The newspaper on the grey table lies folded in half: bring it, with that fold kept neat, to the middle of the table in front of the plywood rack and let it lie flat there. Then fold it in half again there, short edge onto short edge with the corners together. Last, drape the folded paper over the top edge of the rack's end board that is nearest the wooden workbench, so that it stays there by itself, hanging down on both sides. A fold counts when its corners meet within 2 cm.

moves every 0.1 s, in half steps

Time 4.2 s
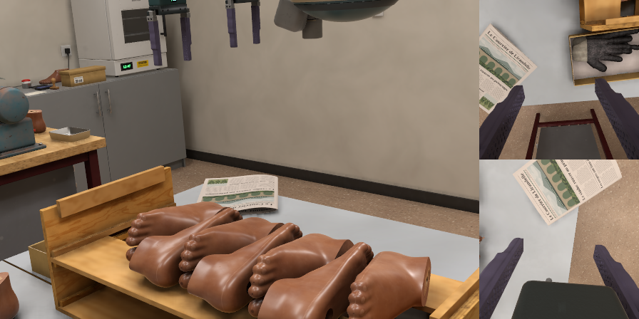C516 R501535658500600500567500574080e544482693 L459538603500600500433500426080e473486550

R500500500500500500470
R509510496493504493500 L500514510502502502500
R524526489483508485500 L499534527505504503500
R545544479470516473500 L497564549507506507500
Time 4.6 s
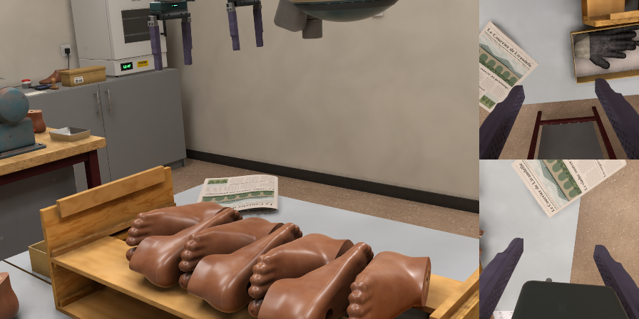C516 R504539657506600493570501572078e544484694 L459542606499600502432500427080e473487550

R561558470460520461500 L497586568510510508500
R570564464452526454500 L502600581510512510500
R573564457448528451500 L507602588513512512500
R573556455448532451500 L522596593512510510500
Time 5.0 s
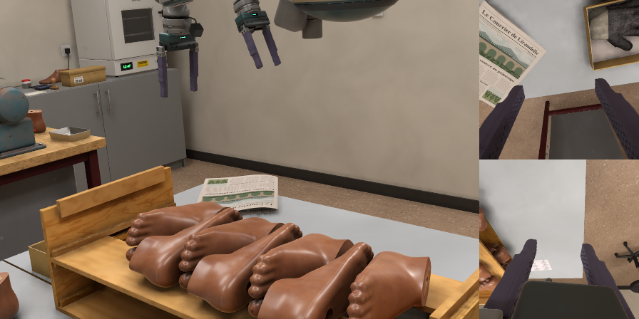C516 R518551650531586459581499558050e549498697 L459561622493599509427500432080e469495560

R570548454448532451500 L539584594510508508500
R569542456450534451500 L559576601510508508500
R565536457450536453500 L569568603508506509500e504554593
R561532457452538452500 L577564603507506507500e513554599
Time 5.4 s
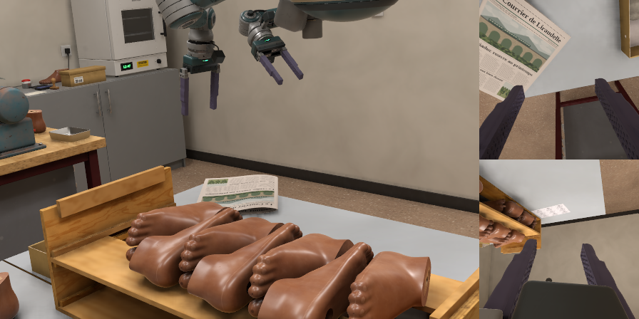C516 R531558641540554426591487540050e558513697 L470575641488598514424500436080e468506576

R557528458454540452500 L577562601507506505500e524552601
R554528463456540452500 L577562599507506505500
R551526468458542451500 L574560598507504505500
R550528472461544448500 L566552585507504505500
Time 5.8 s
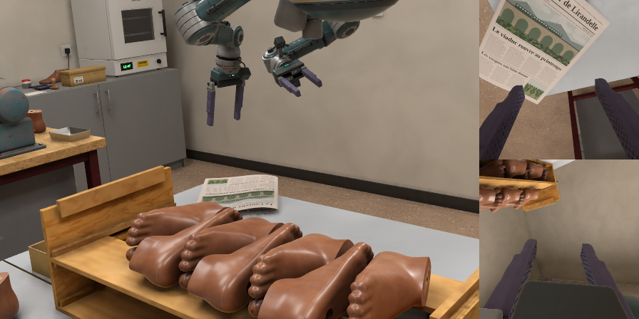C516 R541564634528517405592466521050e571526695 L485587660486597518421500438080e474516595

R550532476463546448500 L554542569505504503500
R551534480467546447500 L533526544505504503500
R552538486471548447500 L516512521
R557544489475548446500
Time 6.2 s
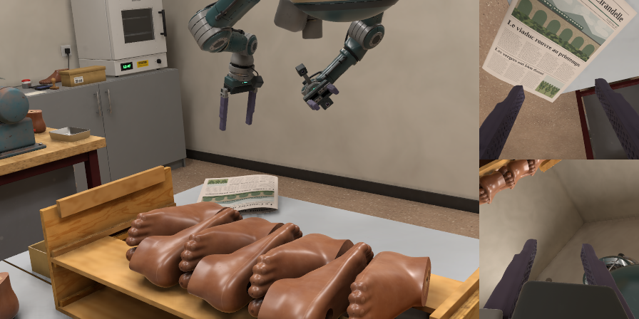C516 R551571630497490401578437504050e587534690 L491592667484597521420500440080e481520604

R564550494479548443500
R573554498483546442500 L498500500
R584556502486544440500
R596558503490544439500
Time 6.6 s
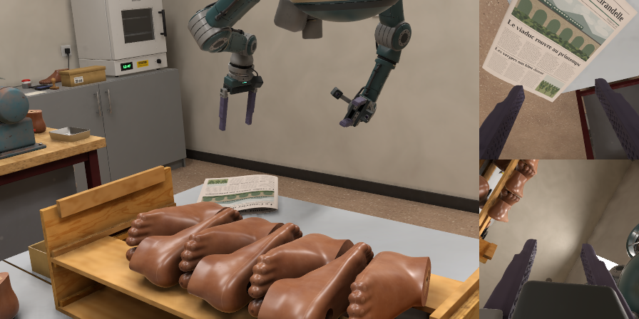C516 R566581630461487409546412493050e604536683 L491592668484597521420500440080e481520604

R609560505496542438500
R620558507500538439500
R626552510503534440500
R620544507504528446500
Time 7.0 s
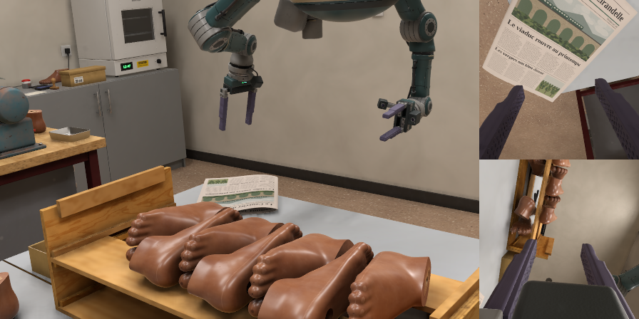C516 R590592632438508422504401486050e620532677 L491592668485597521420500440080e481520604

R599534507504522456500
R564522504504512471500
R531510502
hold
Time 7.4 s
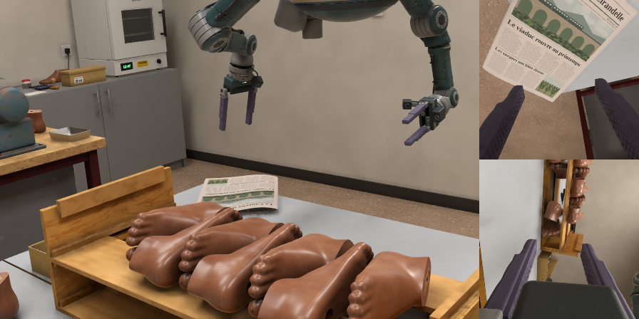C516 R601596633435521427486402484050e627529674 L491592668484597521420500440080e481520604

hold
hold
R498502500
R498508500e494510501 L500506500e498504502
R500518500e496520501 L500518500e498514502
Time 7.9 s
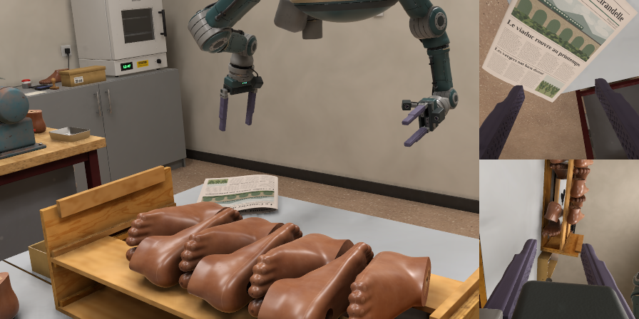C516 R601597633435521427486402484050e626530674 L491593668484597521420500440080e481520604

R500530500e500532500 L500532500e498530502
R500542500500502500500e500544498 L500542500e500542502
R500552500e490556492 L500552500e502548502
R500556500e485562487 L500556500e504550501
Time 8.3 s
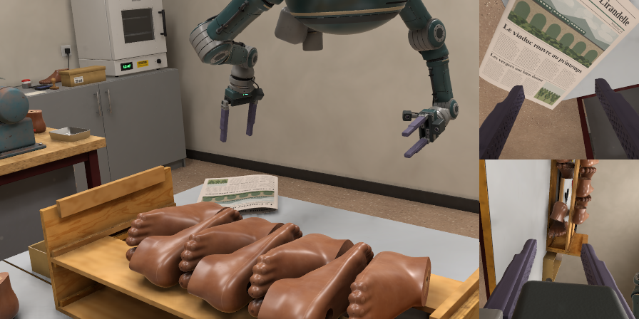C516 R601605633434521428486402484050e625538674 L491601668484597521420500440080e481527605

R500552500e488556490 L500552500e502548502
R500544500e500544500 L500544500e500544500
R500542500e502542502 L500542500e500544500
R500542500e502542502 L500542498e500544500
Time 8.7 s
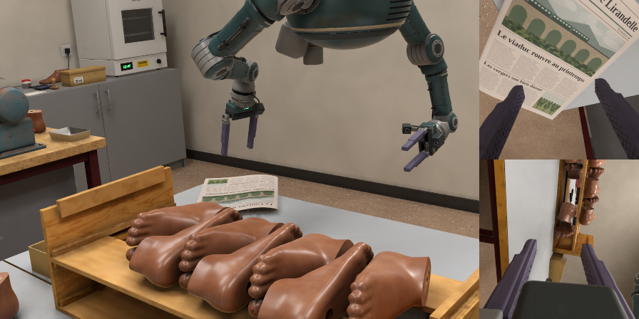C516 R600614633434521428486402484050e624548673 L491611668484597521420500440080e482536605

R502544500e498546498 L500544498e500544500
R502544500e500544500 L500542500e500542502
R500546500e498546498 L500544500e500544502
R498542500e502544502 L500542500e500544502
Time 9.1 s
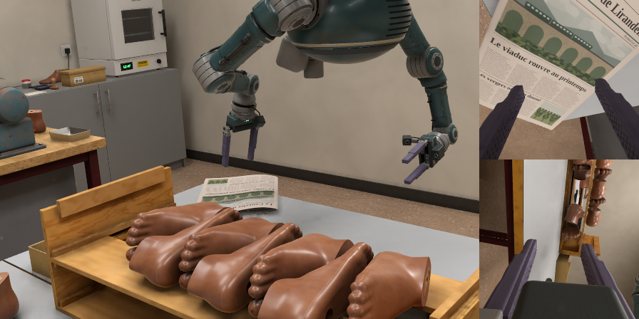C516 R601623633434521428486402484050e624556672 L491619667484597521420500440080e482545605

R500544500e500544500 L500544500e500544502
R500544500e502544500 L500544500e500544502
R500544500e502544500 L500542500e500544502
R500544500e500544502 L500544500e500546500
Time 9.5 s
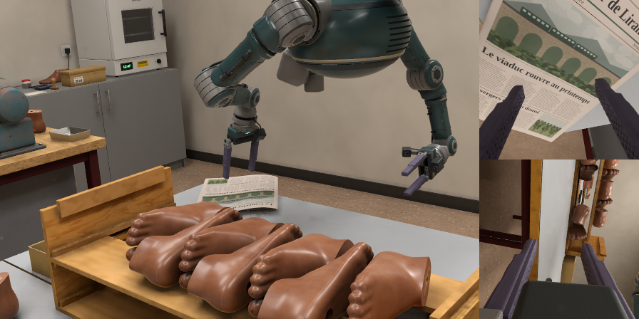C516 R601632633434521428486402484050e624565672 L491627668484597521420500440080e482553605

R500542500e503542504 L500542500e500544500
R500544500e500544500 L500544500e500544500
R500542500e502542502 L500542500e500542502
R502536500e510534508 L500536500e498540500
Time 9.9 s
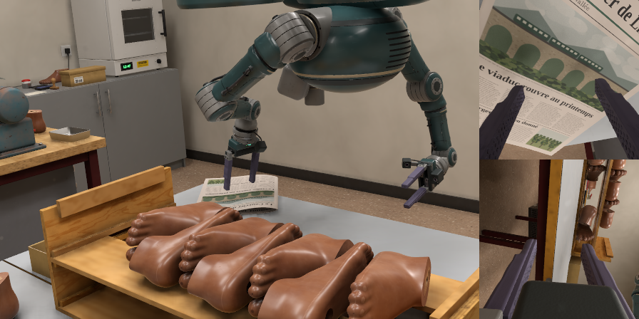C516 R600640633434521428486402484050e624573672 L491636667484597521420500440080e482562605

R500524500e518520517 L500524500e496532501
Re515508513
hold
R500500500
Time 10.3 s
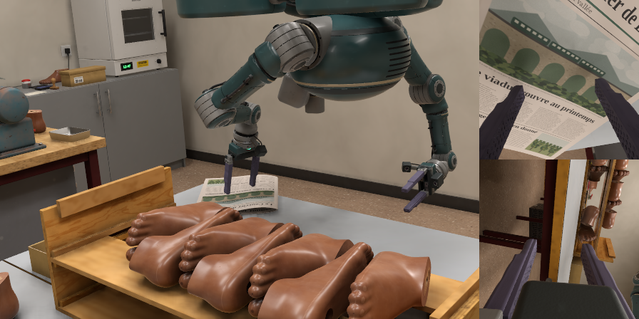C516 R601642633434521428486402484050e626575675 L491638667484596521420500440080e481566604

hold
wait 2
L500504500
L500508500
L500512500
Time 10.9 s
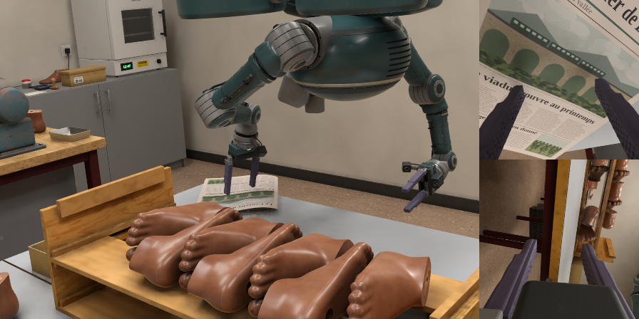C516 R601642633434521428486402484050e626576675 L491639667484597521420500440080e481566604

L500514500
L500514500
L502514500
L502514500
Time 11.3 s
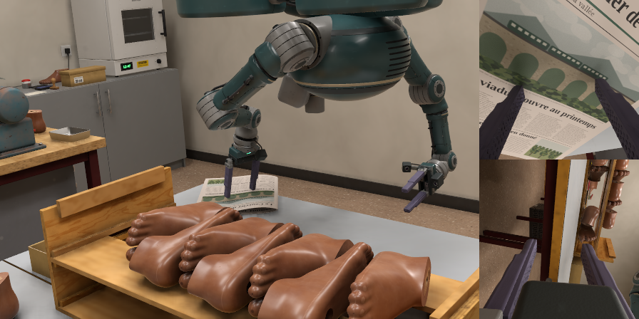C516 R601642633434521428486402484050e626576675 L491641668484597521420500440080e482567605

L500512500
L500512500
L500512500
L500514500
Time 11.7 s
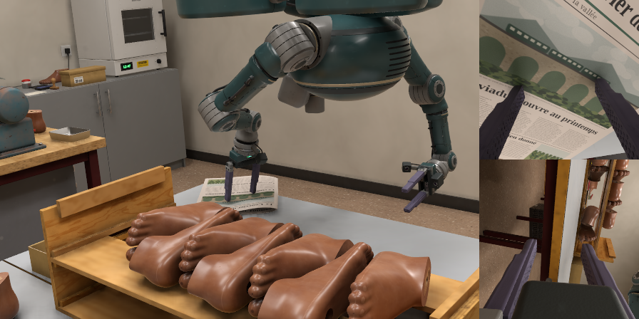C516 R601642633434521428486402484050e626576675 L491644667484597521420500440080e483568605

L500514500
L500514498
L500500498
hold
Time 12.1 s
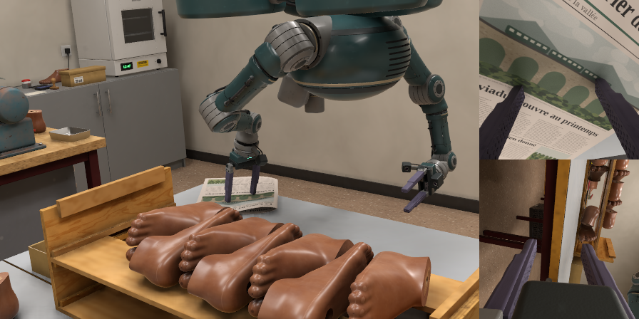C516 R600642633434521428486402484050e626576675 L491644668484596521420500440080e483569605

hold
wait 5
L500504500
L504506497
L511506484
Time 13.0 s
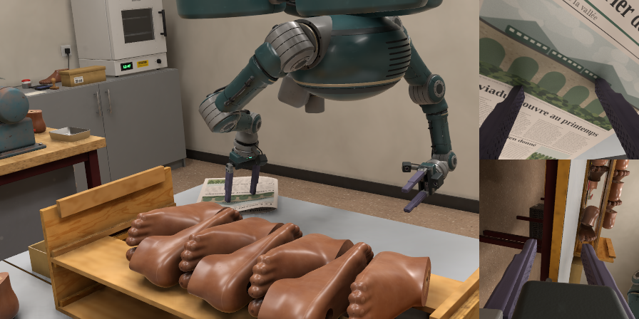C516 R601642633434521428486402484050e626576675 L491644668484596521420500440080e483569605

L524504465500498500500
L540504443498494498500
L551504429498490498500
L558504421498484500500
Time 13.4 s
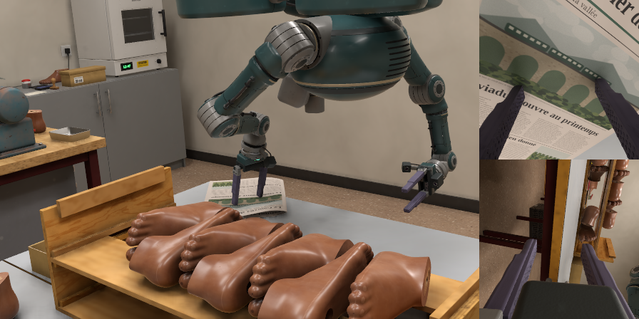C516 R601642633434521428486402484050e626576675 L497644659484597520422500437080e483571599

L561504417500480500500e508524458
L565504416500478500500e515524460
L565504416500476498500e521526463
L567504417498474498500e528530464
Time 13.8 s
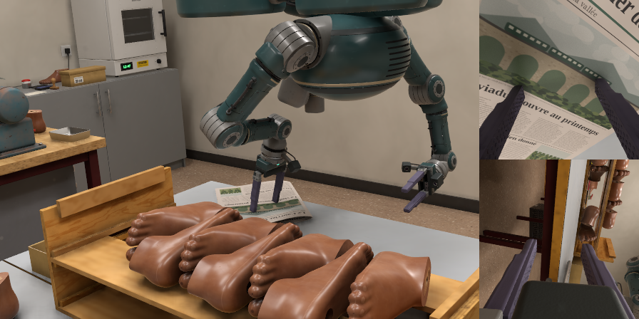C516 R601642633434521428486402484050e626576674 L509644643481596519431500427080e485576591

L565504418498472498500e532532465
L565504418498472500500e536532466
L565504418500474500500
L567504417500474500500
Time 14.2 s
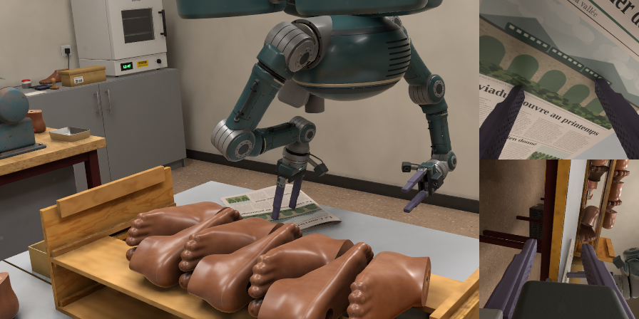C516 R601642633434521428486402484050e626576675 L521644628478596515445500416080e492582584

L567504417498474498500
L567502417498472498500e550524464
L565502418500472498500e550520464
L565502416500472500500e552518461
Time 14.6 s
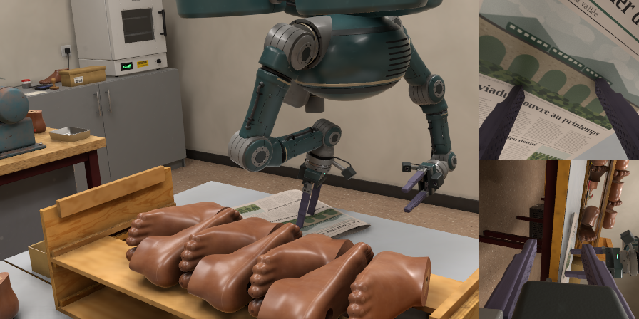C516 R601642633434521427486402484050e626576675 L533644613476596510461500408080e501586577

L565502418498472500500e555514459
L566502420498472500500e557510458
L566502420500472500500e561504449
L564502420500474500500e563496437
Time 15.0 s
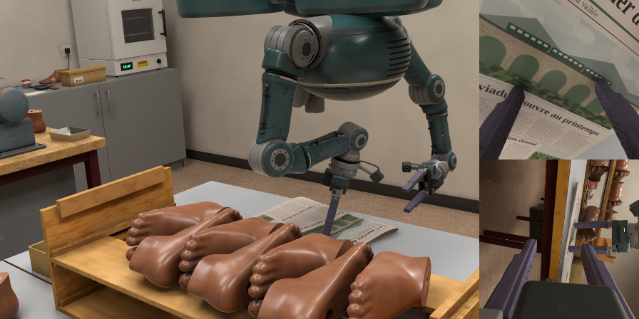C516 R601642633434521428486402484050e626576675 L546644598474596506479500402080e512588568

L560502423500474498500e564488430
L550502435500478498500e555484438
L537500450500484500500
L519488472498492500500
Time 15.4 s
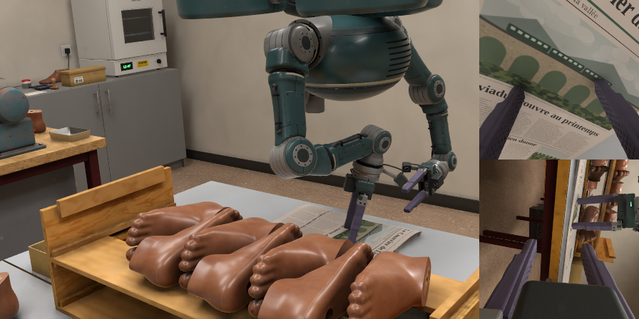C516 R601642633434521427486402484050e626576675 L556644585474596502493500400080e523586557

L504476491497498496500
L491466508496506491500
L479464518495514483500
L467472529492524469500
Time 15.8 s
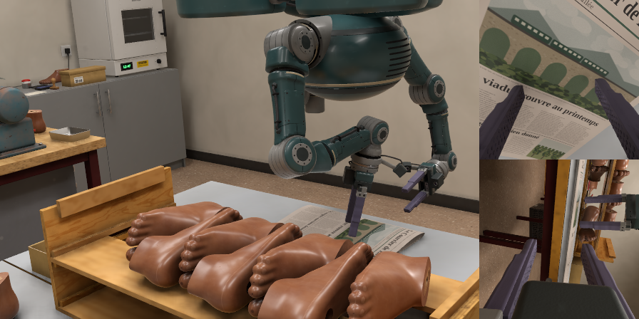C516 R601642633434521428486402484050e626576675 L555638585480598500490498401080e520585556

L454480538488532460500
L445486543486538452500
L441488544486540450500e379464526
L432492540484538452500
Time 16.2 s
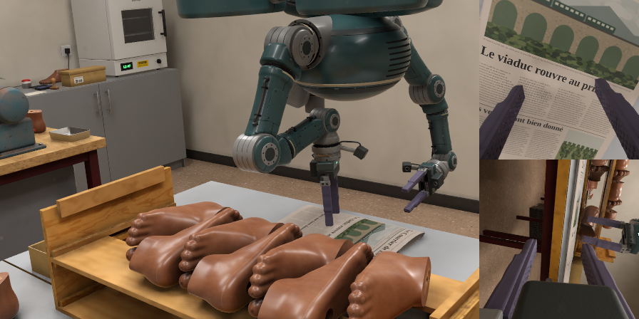C516 R601642633434521428486402484050e626576675 L545635593509599493466497406080e500581559

L423494535481536457500
L414498531480532459500
L407500526478530461500
L405504525479526465500
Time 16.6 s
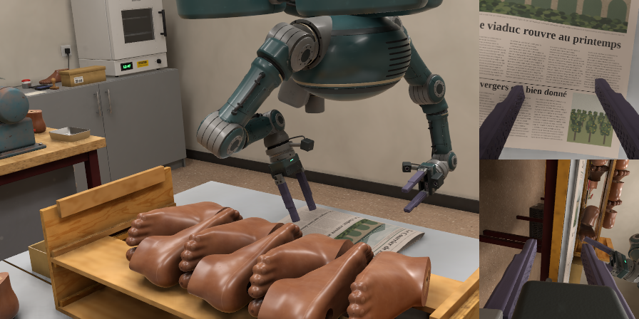C516 R601642633434521428486402484050e626576675 L528635599532592476445498417080e483572565

L413506523480524471500
L434512517485520476500
L455516509491514483500
L478514502
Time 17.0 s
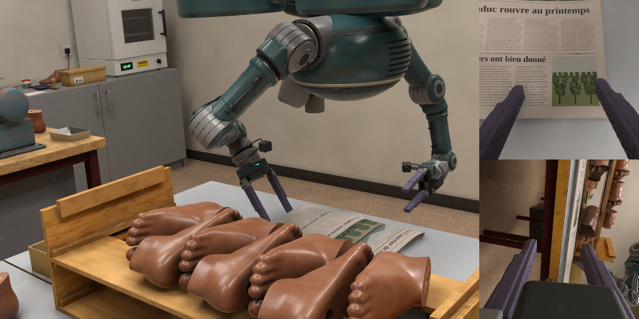C516 R601642633434521428486402484050e626576675 L514637603543582463434500425080e479570573

hold
hold
hold
hold
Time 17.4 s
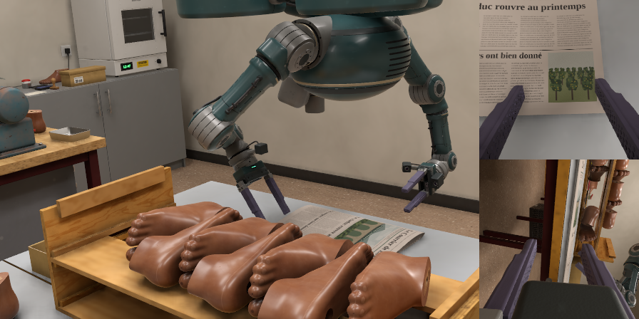C516 R601642633434521428486402484050e626576675 L513638603543582462434500425080e479571574

L502514508498504500500
L505526513498508500500
L507530515500508500500
L504524509
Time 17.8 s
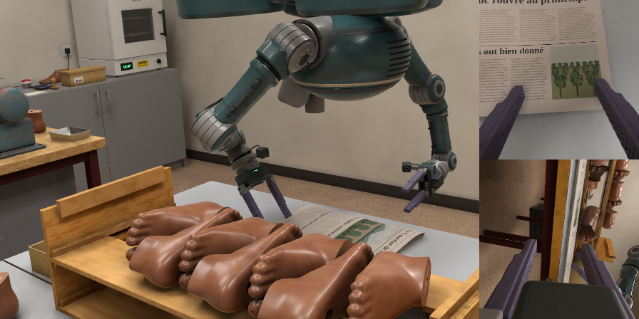C516 R601642633434521428486402484050e626576675 L514641605542581460431500428080e481573578

L501516504500502500500
L503510504
L513504514
L528502527
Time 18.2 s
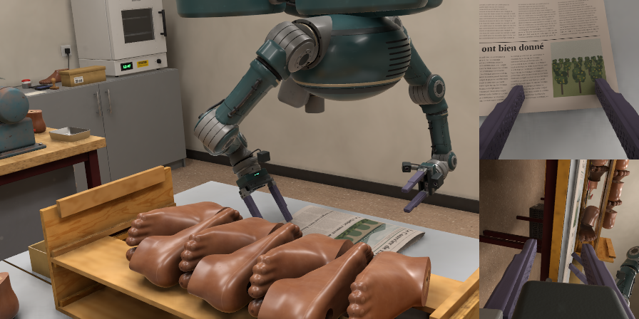C516 R601642633434521428486402484050e626576675 L515643607541581459430500428080e482574580

L544502546500496502500
L558502558
L564502565500494500500
L564504565
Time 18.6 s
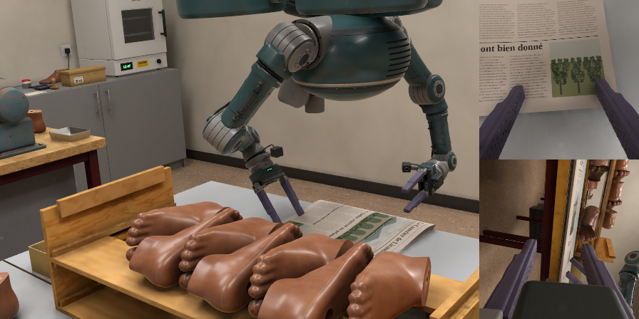C516 R601642633434521428486402484050e626576675 L524643616542581460432499427080e487578589

L554504557502496500500
L541502543502496502500
L525502524
hold
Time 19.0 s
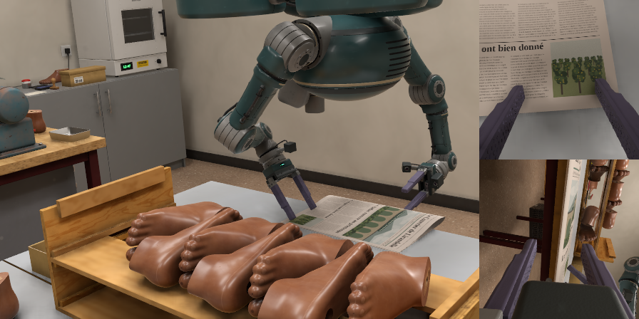C516 R601642633434521428486402484050e626576675 L533643625543582461433500426080e492580597

hold
hold
hold
R487500484498500500500
R471498469496500503500
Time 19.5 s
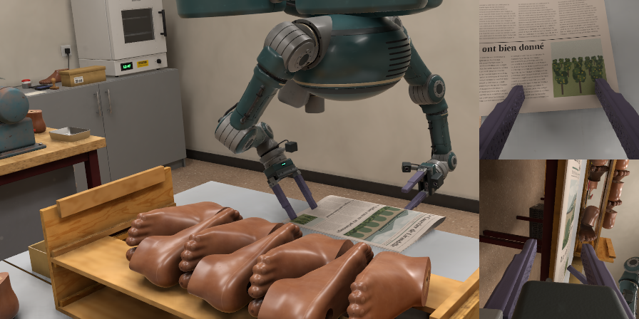C516 R600642632434521428486402485050e626576675 L533643625543582461433500426080e492580597

R455500450
R448504443496500503500
R445508439
R448510443498500502500
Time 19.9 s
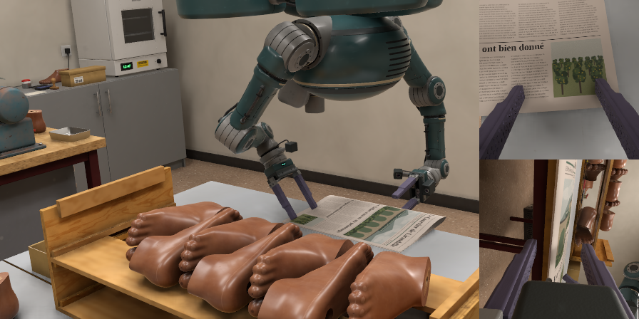C516 R590643622434518427488402487050e625577672 L533643625543582461433500426080e492580597

R458508453
R469508465
R482506481
hold
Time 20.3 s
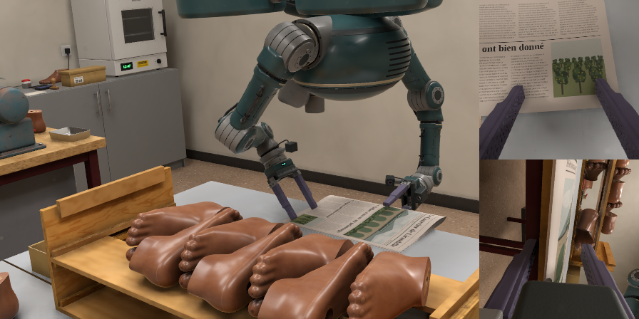C516 R584644614434517427489401487050e624579669 L533643625543582461433500426080e492580597

hold
R502500502500500500460
R502500500500500500460
R502500500500500500460
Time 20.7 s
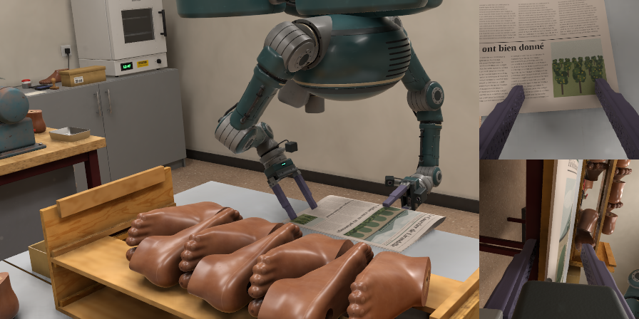C516 R584644614434517427489402487050e623580669 L533643625543582461433500426080e492580597

hold
hold
R500500500500500500460
R500500500500500500466
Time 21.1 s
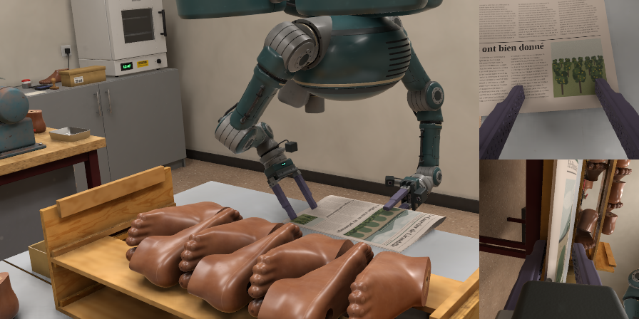C516 R584644614434517427489402487025e624580669 L533643625543582461433500426080e492580597

hold
hold
hold
hold
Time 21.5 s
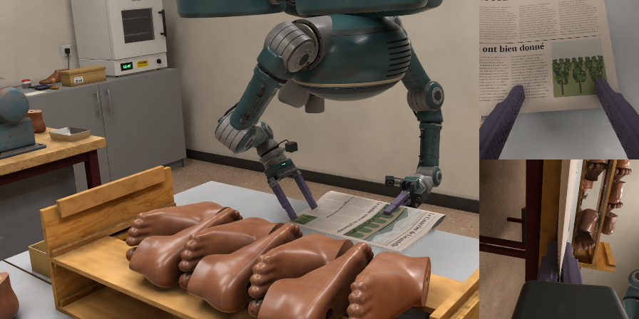C516 R584644614434517427489401487003e623580669 L533643625543582461433500426080e492580597

hold
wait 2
R500498500489500488500
R500496500475500474500
R498494502459500457500
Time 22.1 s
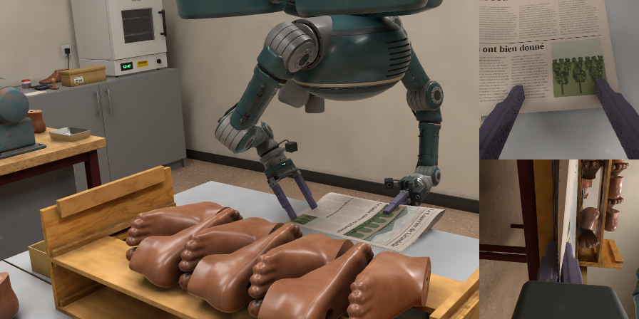C516 R584644614435517426478403497003e623579670 L533643625543582461433500426080e492580597

R498490502447500449500
R496488503440502443500
R494486501437504441500
R492484502435506439500 L498504498
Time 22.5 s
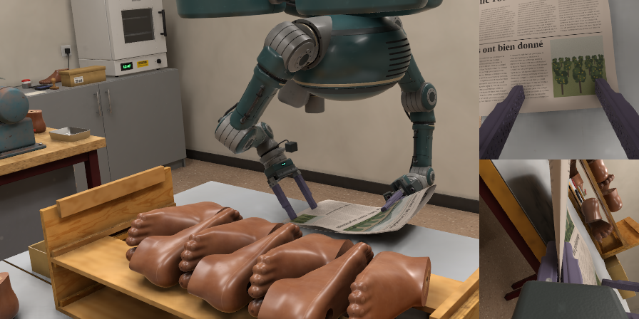C516 R583642615439510421444424533003e620581672 L533643625543582462433500425080e492580597

R488484500435506439500 L495504495
R481484498435510439500 L489502488
R472482493435512439500 L484502481
R467482490437514439500 L479502476
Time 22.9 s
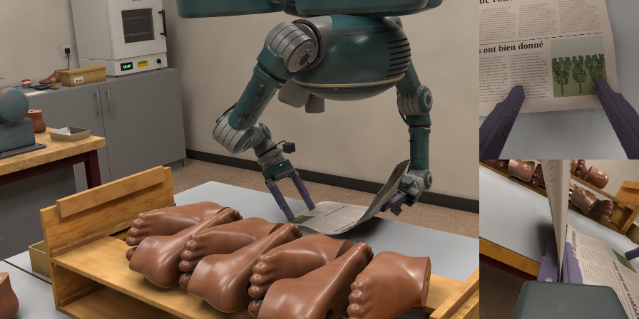C516 R579638614436502423426472561003e617583672 L531643623543582462433500425080e491579595

R461482489439514437500e493502507 L477502474
R457484486440512434500 L474502470
R455486487440512432500 L471502469
R453486487442512434500 L471502467
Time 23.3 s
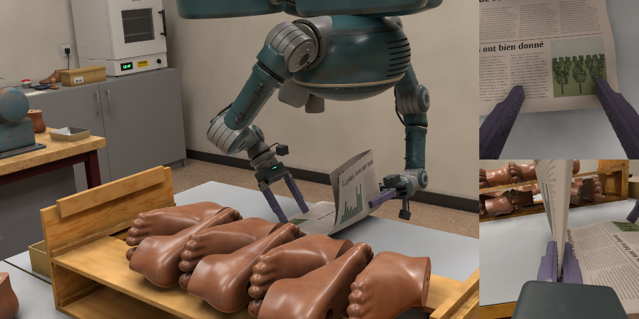C516 R571635612430502428432531567003e616582674 L526643618543582462433500426080e488578590

R451490489444510432500 L471502465
R449494492446508431500 L473502467e480486473
R450498496445508429500 L473502469
R453502499446506431500 L477502474
